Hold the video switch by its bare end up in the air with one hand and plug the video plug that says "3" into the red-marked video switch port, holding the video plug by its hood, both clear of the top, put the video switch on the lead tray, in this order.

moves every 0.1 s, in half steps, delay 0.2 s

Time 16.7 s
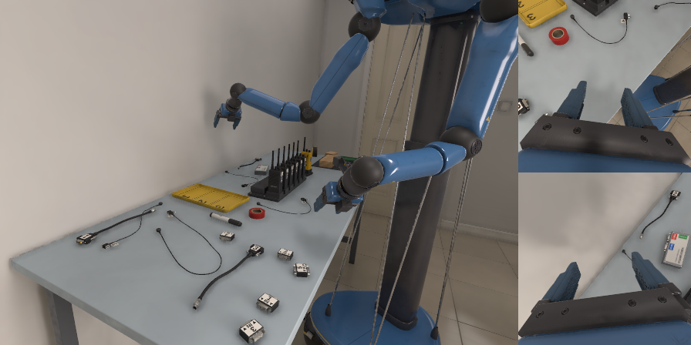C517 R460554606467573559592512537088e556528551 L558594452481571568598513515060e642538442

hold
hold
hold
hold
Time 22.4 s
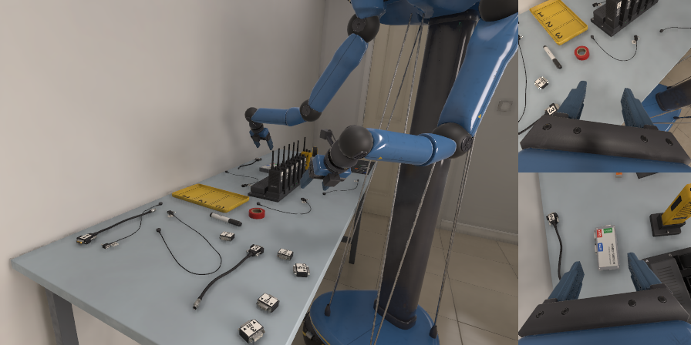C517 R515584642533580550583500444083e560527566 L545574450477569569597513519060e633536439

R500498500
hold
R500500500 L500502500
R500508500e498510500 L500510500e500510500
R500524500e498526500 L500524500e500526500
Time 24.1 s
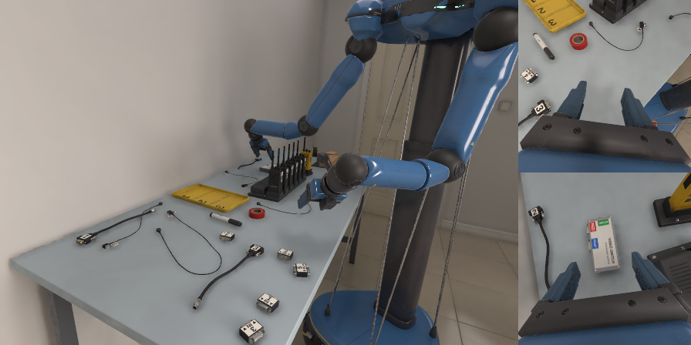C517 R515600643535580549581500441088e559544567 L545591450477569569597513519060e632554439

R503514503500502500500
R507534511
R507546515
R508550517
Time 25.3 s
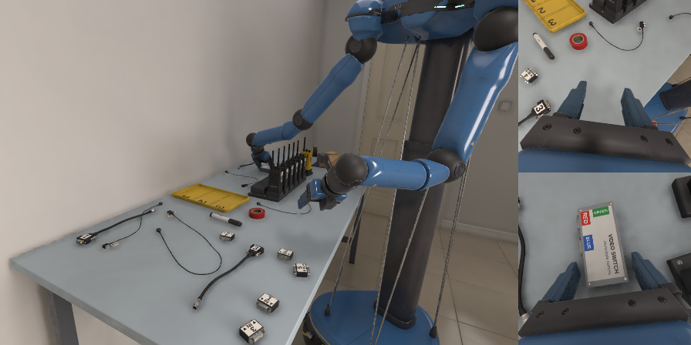C517 R519618648536580548580500440088e554538574 L545591450477569569597513519060e632553439

hold
R500500500500500500460
R500500500500500500460
R500500500500500500460
hold
R500500500500500500460
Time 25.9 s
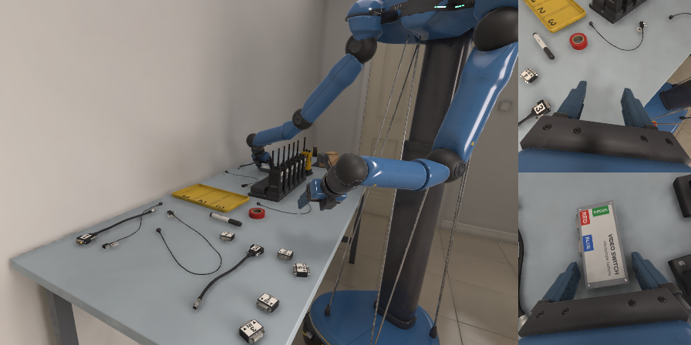C517 R519619648536580548580500440088e554538575 L545591450477569569597513519060e632553439

R500500500500500500490
R502502500500502500490 L500500500
R502502500500502500490
R502502500500500500490
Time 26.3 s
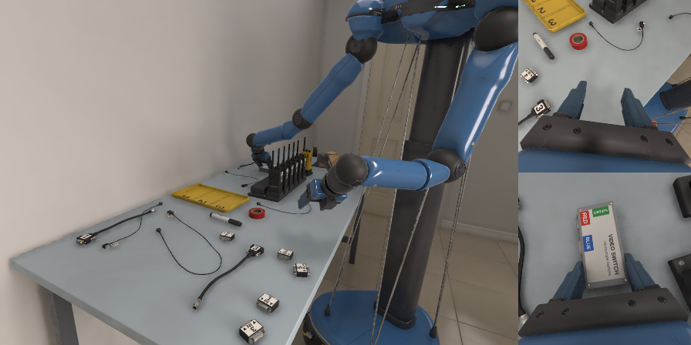C517 R519619648536580549580500440066e554538575 L545591450477569569597513519060e632553439

hold
hold
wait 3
R497478495
R489452486
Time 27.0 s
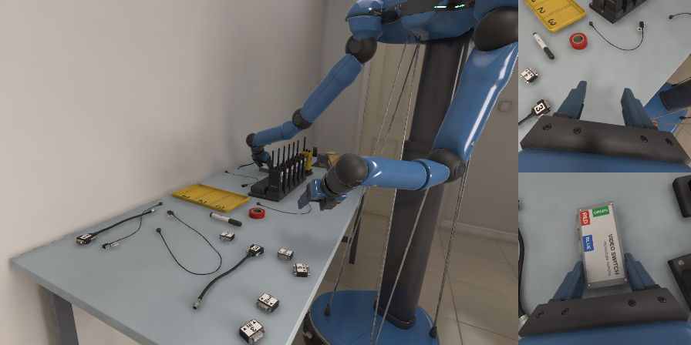C517 R519619648536580548580500440066e554538575 L545591450477569569597513519060e632553439

R479428480500498500500
R471420472500494500500
R453426463502488502500
R437438455503480503500
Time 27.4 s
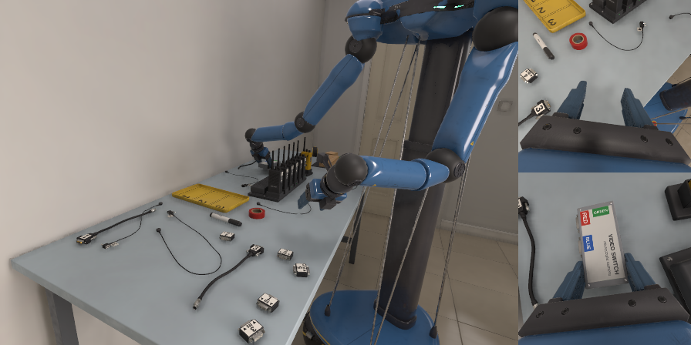C517 R516610646536580548580500441066e557541571 L545591450477569569597513519060e632554439

R422450446503474505500
R412460438503470505500
R410464430503468505500
R413464425504466507500
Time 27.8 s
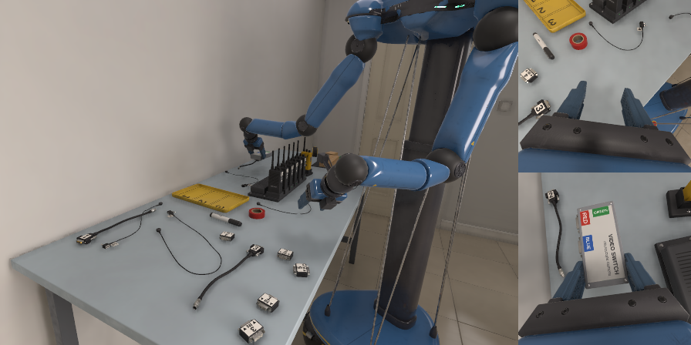C517 R503596636526580553588503453066e557544564 L545591450477569569597513519060e632553439

R421464421504466507500
R424464417504468507500
R427464414504468507500
R430462409504466507500
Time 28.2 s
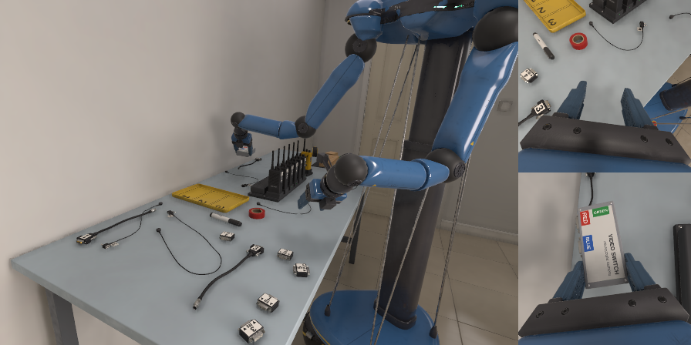C517 R484589620508580560597508476066e554544556 L545591450477569569597513519060e632553439

R438462407504466507500
R444460404504468507500
R449460401504468507500
R452460398504468507500
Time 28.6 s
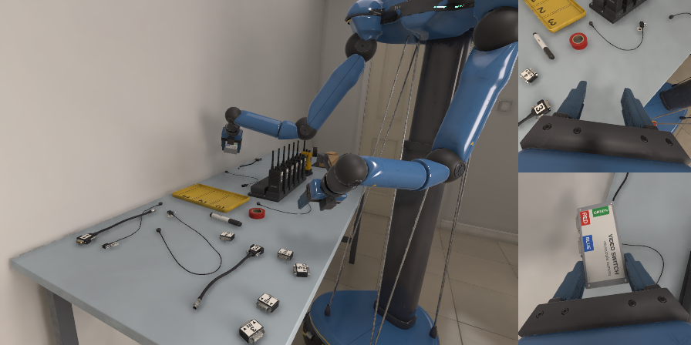C517 R469581600488578561599514502066e554545548 L545591450477569569597513519060e632553439

R460460394502468508500
R464460393502468510500
R470460392504468509500
R476458393504468507500
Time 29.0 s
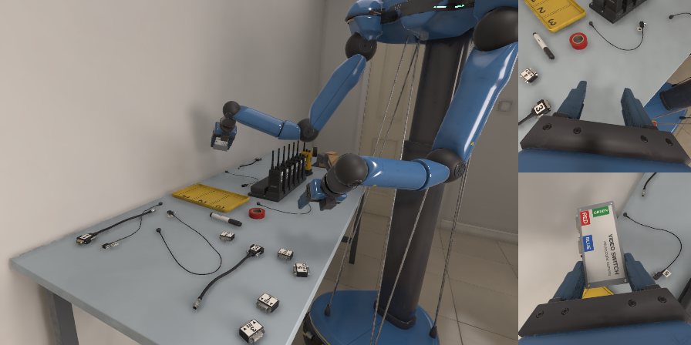C517 R458572577469576557595519526066e554546541 L545591450477569569597513519060e632553439

R483460397504470507500
R487464407502472508500
R492472428501478506500
R495478450501486504500
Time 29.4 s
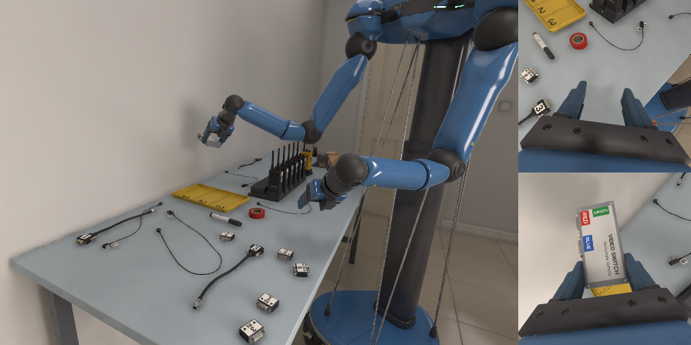C517 R452564554452572550584523548066e556547534 L545591450477569569597513519060e632553439

R498488474501492504500
hold
hold
hold
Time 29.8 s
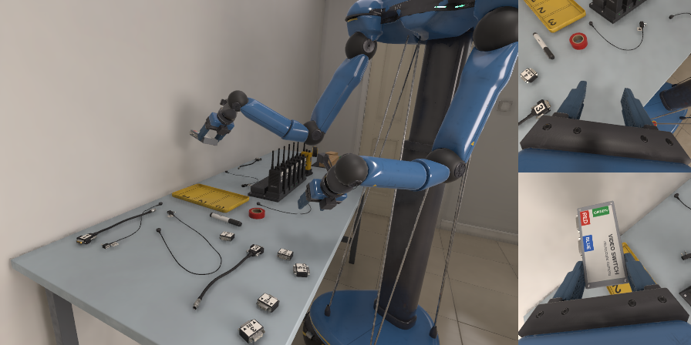C517 R451559542443570544577526558066e557547531 L545591450477569569597513519060e632553439

hold
B502504496
B507511487
B512519477
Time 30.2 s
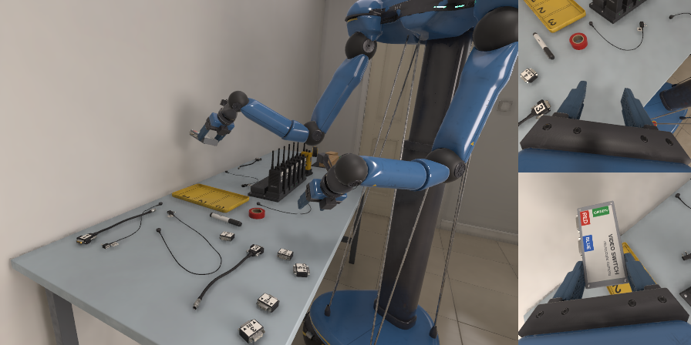C517 R451559542443570543577526558066e557547531 L545591450477569569597513519060e632553439

B517526469
B521533461
B525539454
B529544447
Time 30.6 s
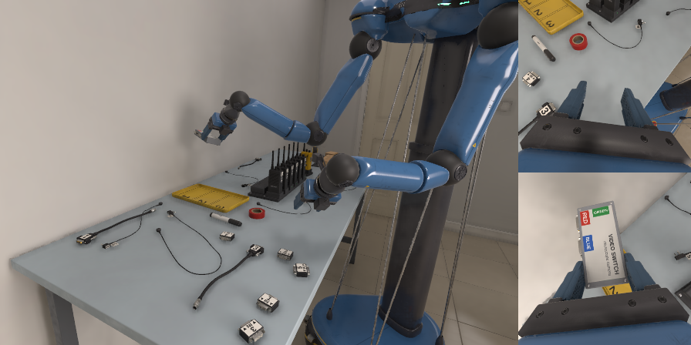C517 R454560546447570548581526552066e559547528 L541591447483569570598513511060e628554431

B533548441
B536552436
R497500497502500500500 B537554432
R497498497 B539556430
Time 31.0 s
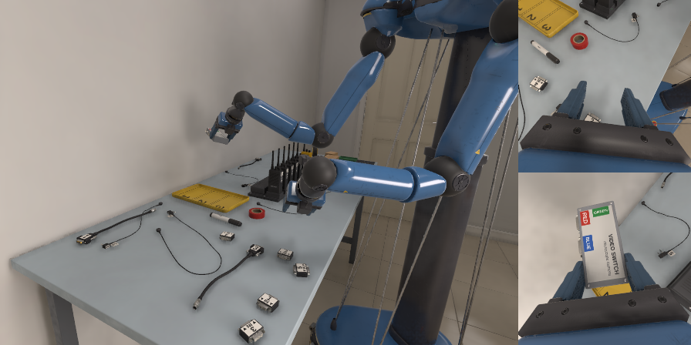C517 R463559553456570556589526538066e563547518 L532591441495569572599513495060e616553412

B539557430
B539557430
B538555432
B537553435
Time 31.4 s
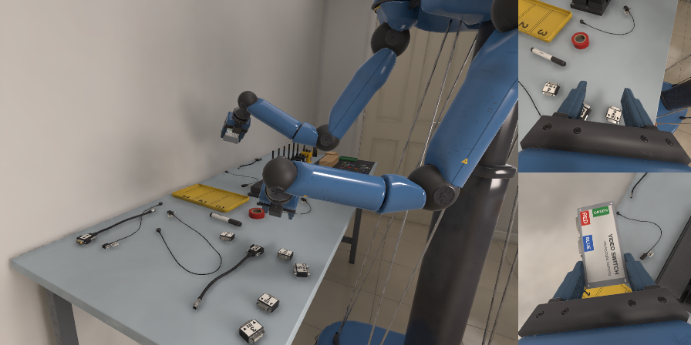C517 R475559560469570564595526518066e565547505 L518591436510569572596513474060e595553390

B534549439
B530545444
B527541450
B523535457
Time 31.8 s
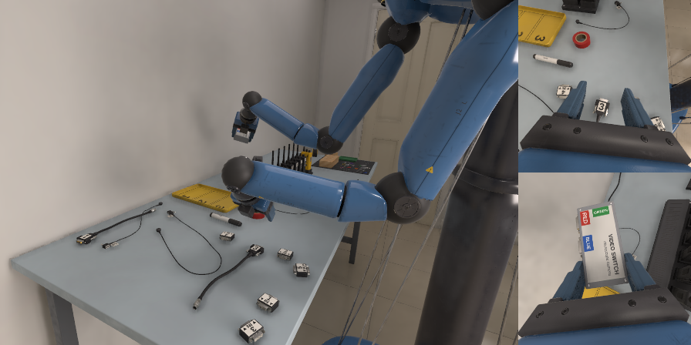C517 R487559564482570569597526499066e565547492 L505591434524569569589513456060e571553374

B518528465
B513521474
B509514483
B504507492
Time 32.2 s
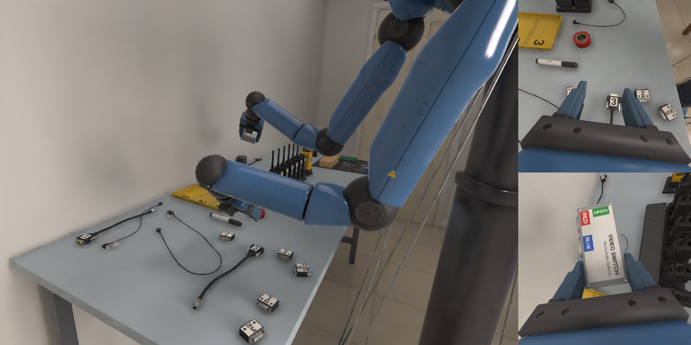C517 R495559566491570571596526488066e563547484 L497591435532569565583513445060e554553366

hold
R504498501
hold
L500498500500498500500
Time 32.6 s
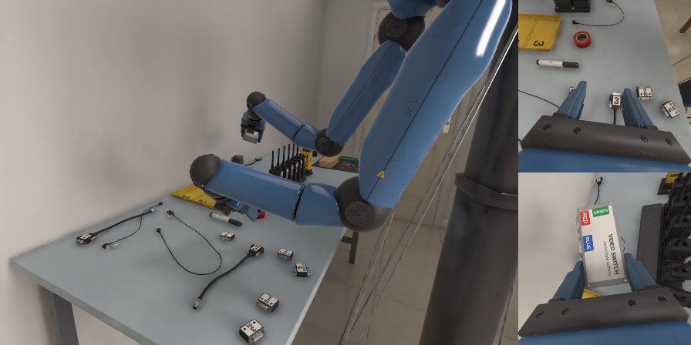C517 R496559566492570571596526486066e563547482 L496591435534569564581513443060e549553365

L498500498
hold
hold
L502498500
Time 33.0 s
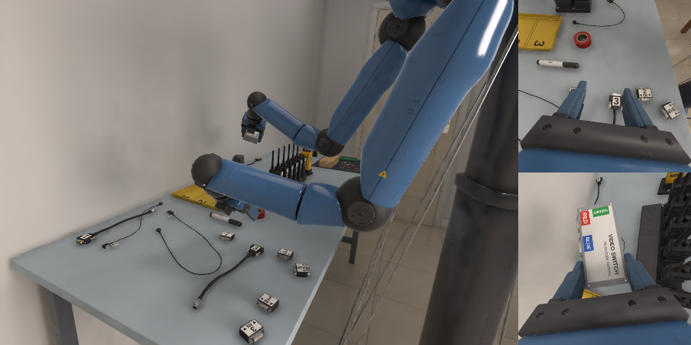C517 R497559566492570571596526486066e563547482 L496591435533569565582513444060e550554365

hold
L502500500
L506510492495500497500
L517524484492498494500
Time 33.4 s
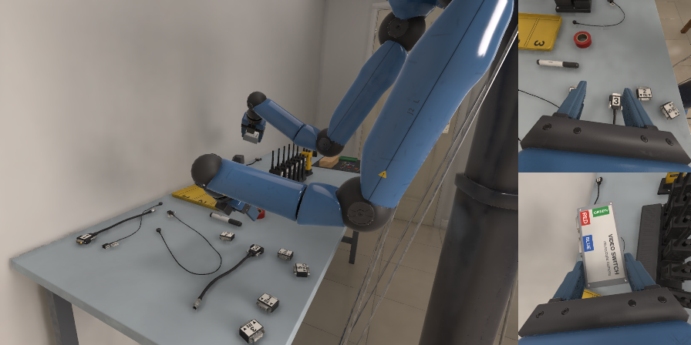C517 R497559566492570571596526486066e563547482 L496591435533569565582513444060e550554364

L522530481490498492500
L522530481488498492500
L521526483488498494500
L517522486491498496500
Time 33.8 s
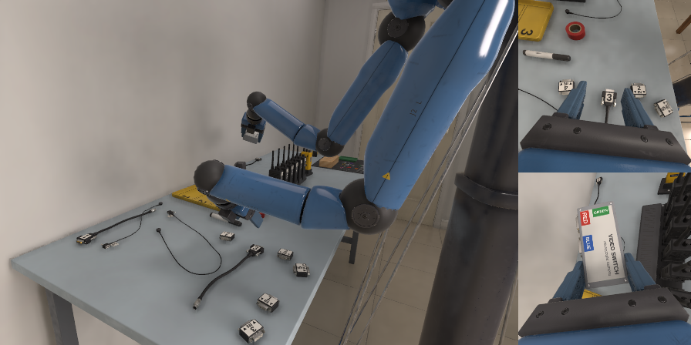C517 R497559566492570571596526486066e563547482 L499596432536571561583506445060e552554364

L510512492495500497500
hold
hold
L503518503
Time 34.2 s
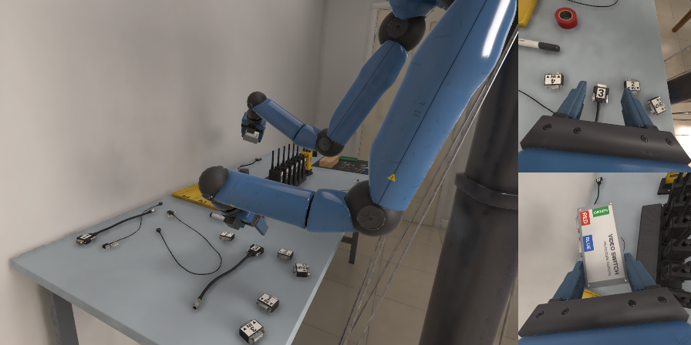C517 R497559566492570571596526486066e563547482 L503600430537573557584500445060e554555363

L506538509
L507548511
L507548513500500500500
L507546513
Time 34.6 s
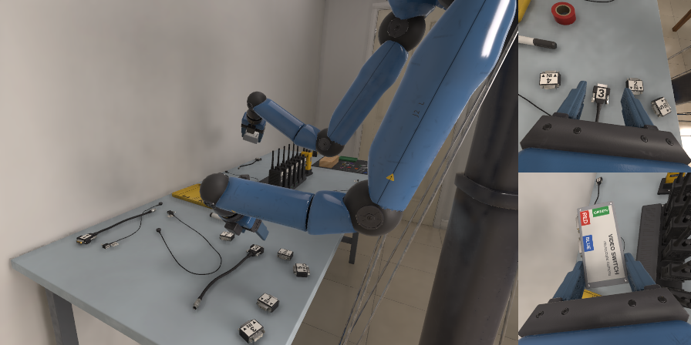C517 R497559566492570571596526486066e563547482 L503606431538573557583500445060e553555363

L507542511
L506534509
L508526506
L505516505
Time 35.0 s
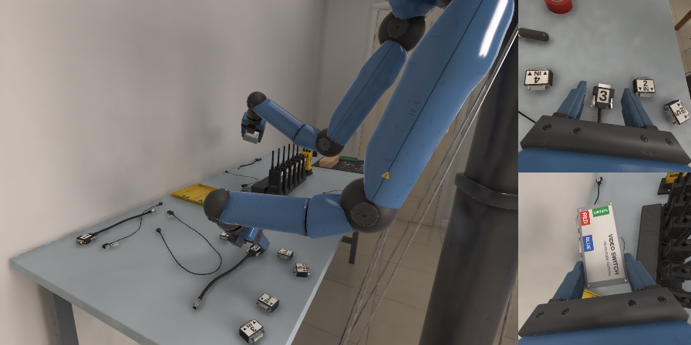C517 R497559566492570571596526486066e563547482 L505616434538573557583500445060e552554365

L503510503
hold
hold
L500500498500500500460
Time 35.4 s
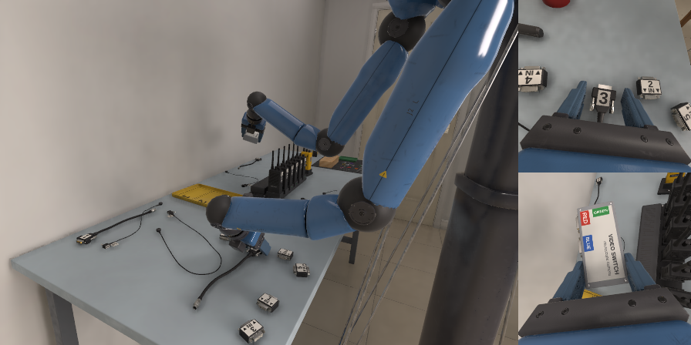C517 R497559566492570571596526486066e563547482 L506619435538573557583500445060e552554365

L500500498500500500460
L500500500500500500460
L500500500500500500460
L502500500500500500460
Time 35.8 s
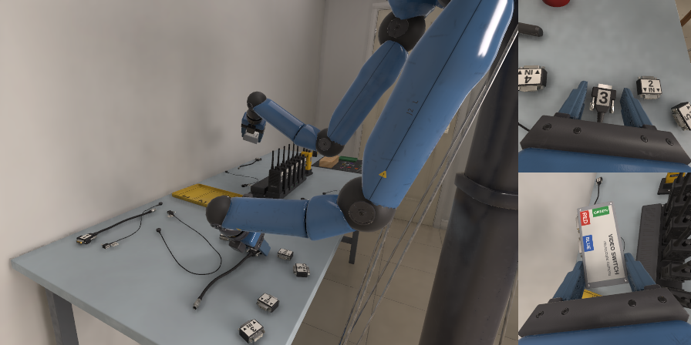C517 R497559566492570571596526486066e563547482 L506619435538573557583500445050e551554365

L502500500500500500490
L500500500500500500490
L500500500500500500490
hold
hold
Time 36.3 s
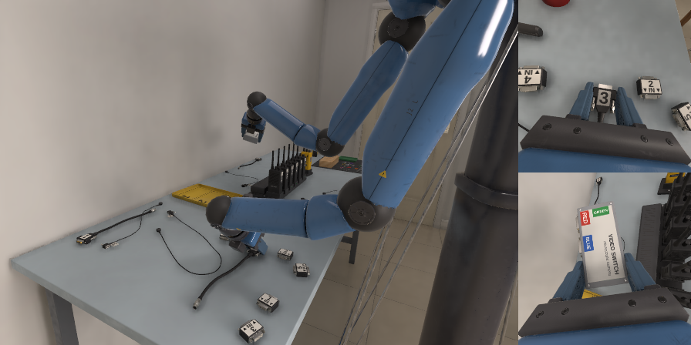C517 R497559566492570571596526486066e563547482 L506619435538573557583500445039e551554366

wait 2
R484500475502490500500 L499478496
R464500451502480500500 L499456494
R451500427504472501500 L496440493
R445500412504464501500 L496430491
R444500398504460501500 L494418491
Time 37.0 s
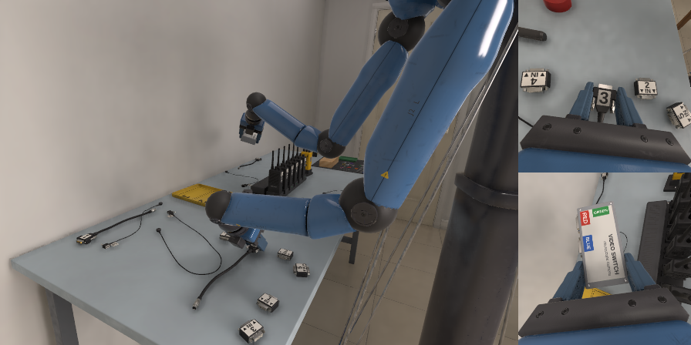C517 R493560561487570571596525493066e564548480 L505615434537573557584500445039e553554365

R447502391504458501500 L492414492500500500500
R456510387506458501500 L482414492501498504500
R466516385508458498500 L470420494503494505500
R481526381507458496500 L454432496504488509500
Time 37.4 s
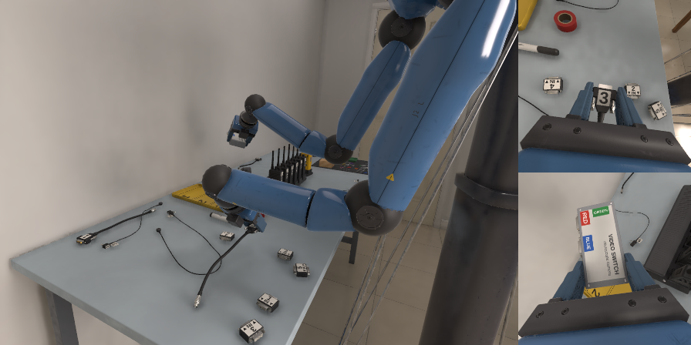C517 R481560540466567566594526522066e568552472 L504598432537573557584500445039e554555364

R496534382509458496500 L436444498504482516500
R508536381509458496500 L422452499504478520500
R516536382511458493500 L412458499505476521500
R525534384511456493500 L411462495505476523500
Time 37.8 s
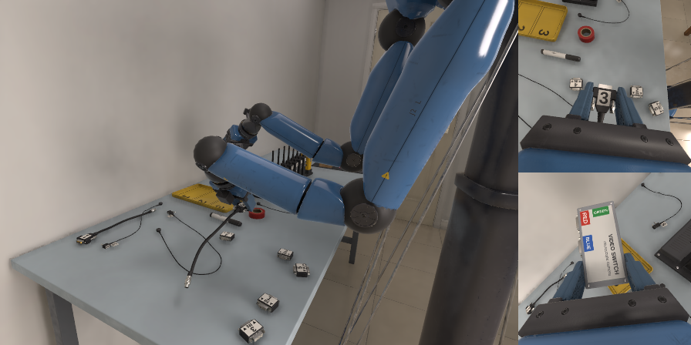C517 R476566514449565556583521552066e579555463 L494583431526574561588508453039e550554364

R532532386511456495500 L417464496505476521500
R540530386511456495500 L435472502506480517500
R547526391511456495500 L457480510507484511500
R550520403512458497500 L484494522505490503500
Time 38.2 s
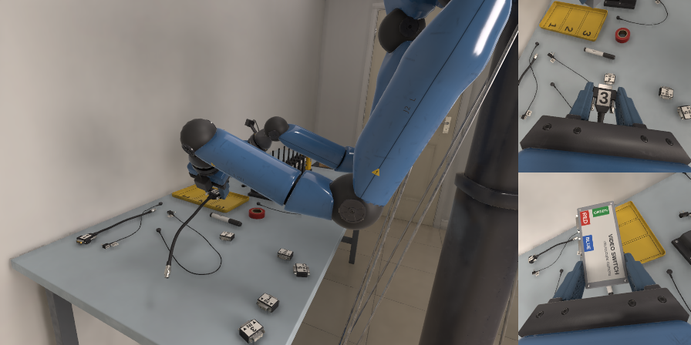C517 R481574488435563542562512577066e596557459 L475574431503574567592524470039e545552365

R549516415510464500500 L507504533503494497500
R542512433508470500500 L519508541503498495500
R534508451506476499500 L522508542503500495500
R524504468504484499500 L515504540
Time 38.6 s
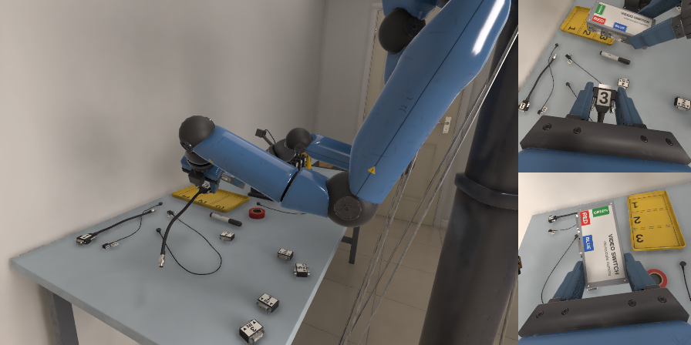C517 R491579466426562527536503593066e612556461 L470572435495572570594528478039e544552366

R516504478502490500500 L511502532
R506500490500494502500 L507500523
R502498498 L505500513
L504498507
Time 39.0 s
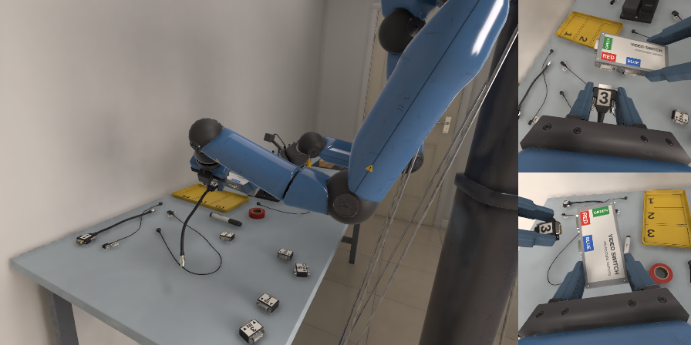C517 R497580458424562519523500597066e619554464 L473574444496571571594526479039e545552368

hold
hold
hold
hold
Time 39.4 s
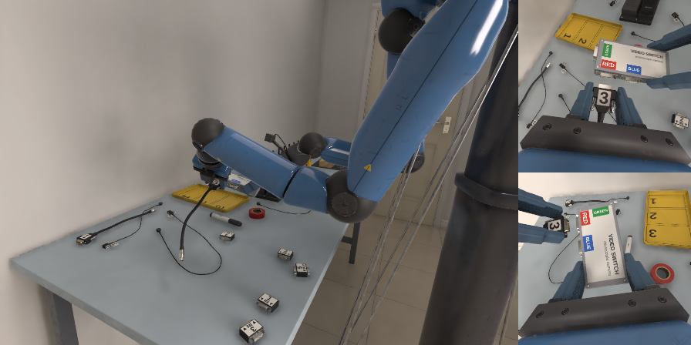C517 R497580458423562518522500597066e619554464 L474574446496571571594526479039e545552369

hold
L500500500
hold
hold
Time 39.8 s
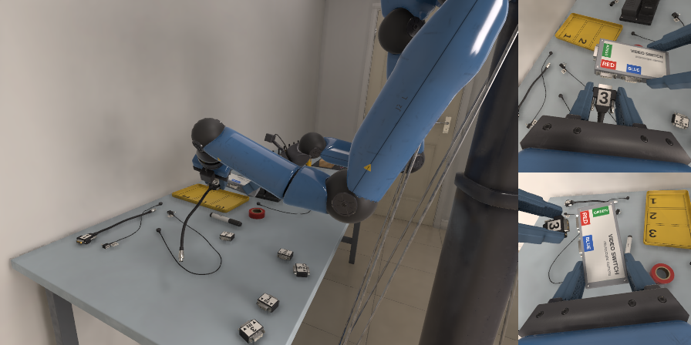C517 R497580458423562518522500597066e619554464 L474574446496571571594526479039e545552369

hold
hold
hold
hold
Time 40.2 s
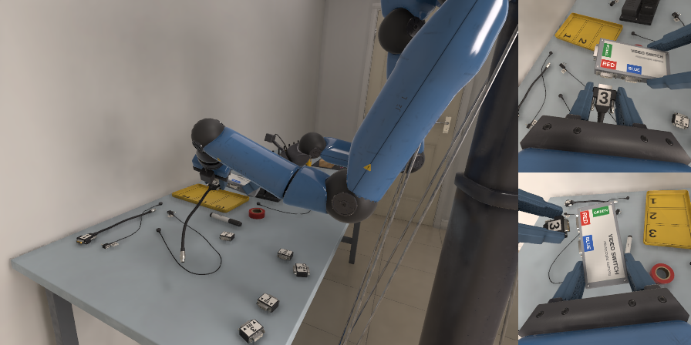C517 R497580458423562518522500597066e619554464 L474574446496571571594526479039e545551369

hold
hold
L501500506500502498500
L503500512
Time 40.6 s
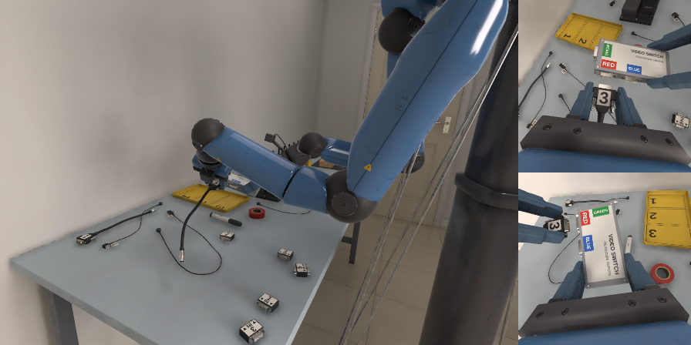C517 R497580458423562518522500597066e619554464 L474574446496571571594526479039e545551369

L503500514
L503500514
R502498500 L502498510
L501498506
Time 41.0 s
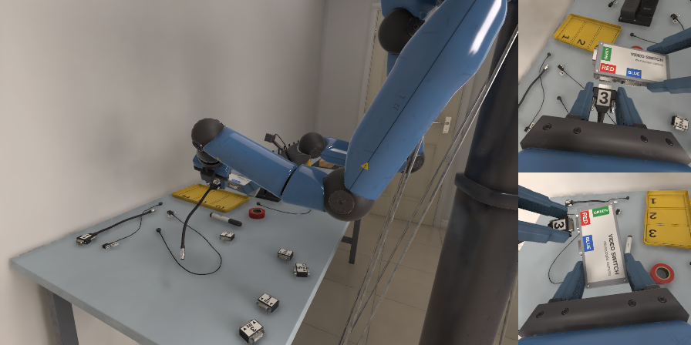C517 R497580458423562518522500597066e619554464 L474574448498571571594525478039e544551370

L503498503502500500500
R500498498
R499498496500496500500 L501498504
R499498494 L502498508
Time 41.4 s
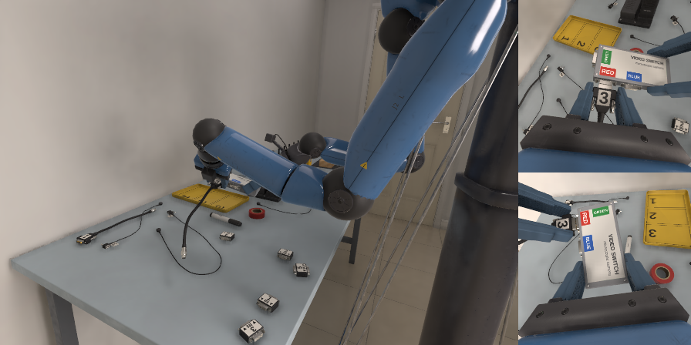C517 R497580458423562518523500597066e619554464 L475574450498570571594525478039e544551370

R498498492500494500500 L502498510
R500500490500490502500 L505498511502500500500
R499498488
R499498488
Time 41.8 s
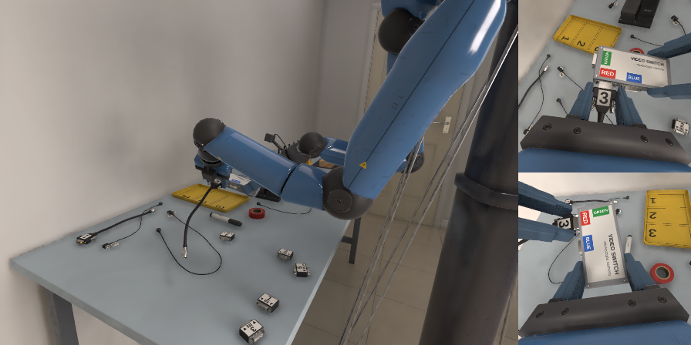C517 R497580458423562518523500597066e619554464 L474574450498571571594525478039e544551371

hold
R497498488500490500500
hold
hold
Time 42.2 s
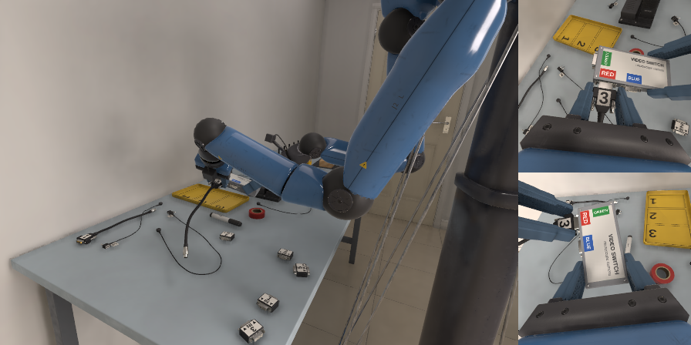C517 R497580458423561518522500597066e619554464 L475574450497571571595525479039e544551371

hold
hold
hold
L504496509504502499500
R499498486500488500500 L505496511
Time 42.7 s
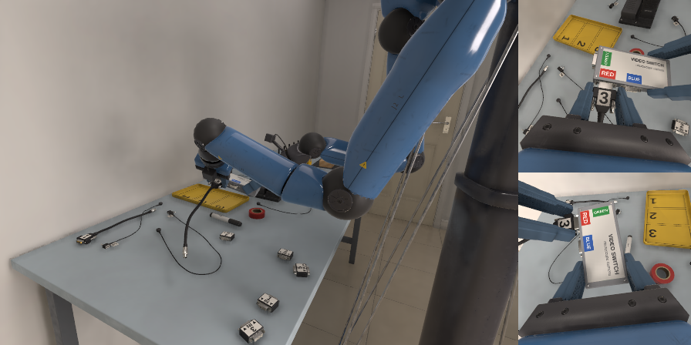C517 R497580458423562518523500597066e619554464 L475574450497571571595525479039e544551371

R498500484502486500500 L505498513
R498500482502484500500 L505498515504502499500
L506496517
R498498480500482500500 L506494517506502499500
hold
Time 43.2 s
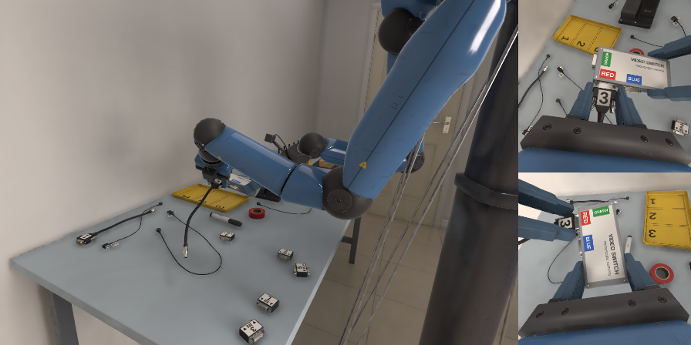C517 R497580458423562518522499597066e619554464 L475574451498571571595525479039e544551371

hold
R498500480
hold
R498500484500486500500 L505496511
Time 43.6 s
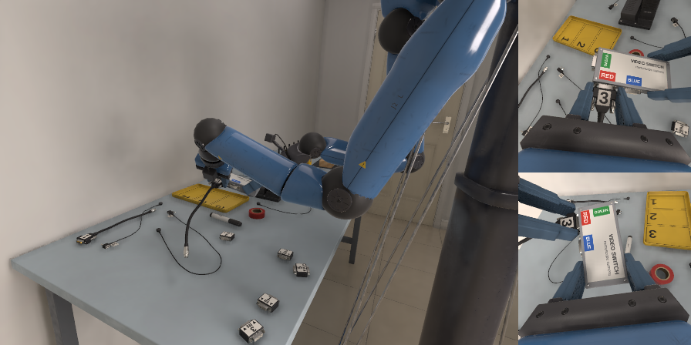C517 R497580458423562518522499598066e619554464 L475574451498570571595524479039e544551371

R499498488500490500500 L504498507504502499500
R500498492500492500500 L503498505502502500500
R501498496500496500500 L502498502
R502498500500498502500 L502498500500500500500
